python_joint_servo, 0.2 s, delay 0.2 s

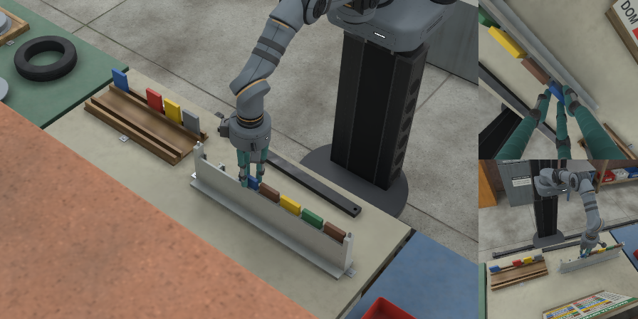R joints -18 15 60 68 -16 60 77, 684 73 922, 1 1 -100, 100 0 1, 29. Torso joints 843. Base. Camera 1607 839 2254, -52 -45 -73, -64 77 -2
arm.servo_j([-0.312, 0.263, 1.045, 1.191, -0.273, 1.042, 1.341])
arm.gripper.move(0.029)
torso.move(0.843)
base.move(0.000, 0.000, 0.000)

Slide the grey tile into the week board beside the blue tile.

arm.servo_j([-0.312, 0.269, 0.971, 1.229, -0.283, 1.072, 1.326])
arm.gripper.move(0.068)
